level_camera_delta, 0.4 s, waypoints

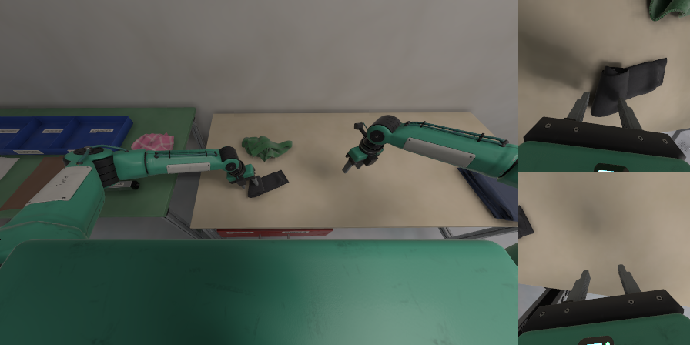R 382 586 396, -1 100 0, 94 0 35, 54. L -42 698 381, 33 94 2, 94 -33 7, 54. Base. Head 0 57. Camera 1546, 0 84 54, 100 0 0

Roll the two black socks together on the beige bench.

R500500500 L502524500500501500500 B500500500 E501500
